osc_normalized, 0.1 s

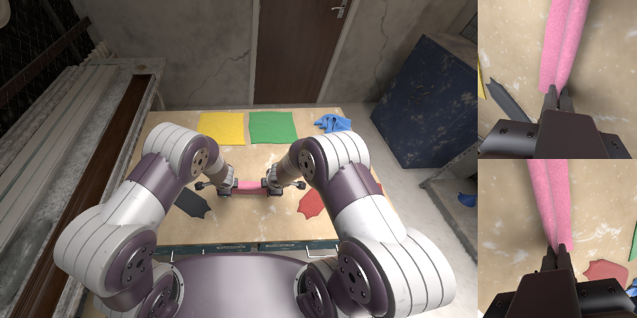R 433 -127 878, 35 0 -94, 94 1 35, 8. L 434 48 875, 35 -1 -94, -94 0 -35, 8. Base. Head 0 52. Camera 19 -1 1595, 62 0 -79, 0 -100 0

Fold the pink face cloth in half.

[-0.031, 0.004, -0.025, 0.001, -0.042, 0.001, 0.91, -0.029, -0.002, -0.025, -0.002, -0.027, -0.002, 0.88, 0.000, 0.000, 0.000, 0.000, 0.000]
